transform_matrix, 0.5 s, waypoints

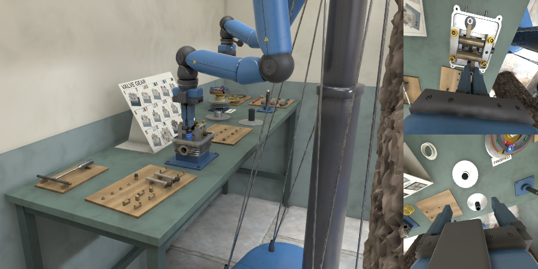R 562 -394 265, 0 0 -100, 0 -100 0, 94. L 320 219 157, -1 0 -100, -98 -20 1, 9. Base. Camera -435 1143 484, 58 -76 -30, -80 -60 0
right matrix: 1.000 0.000 -0.001 0.562 0.000 -1.000 0.000 -0.394 -0.001 0.000 -1.000 0.265; gripper: 0.094
left matrix: 0.195 -0.981 -0.005 0.320 -0.981 -0.195 0.001 0.219 -0.002 0.005 -1.000 0.157; gripper: 0.009
base: 0.000 0.000 0.000

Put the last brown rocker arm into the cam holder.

right matrix: 1.000 0.000 0.000 0.562 0.000 -1.000 0.000 -0.393 0.000 0.000 -1.000 0.265
left matrix: 0.195 -0.981 -0.005 0.320 -0.981 -0.195 0.000 0.219 -0.001 0.005 -1.000 0.142; gripper: 0.000
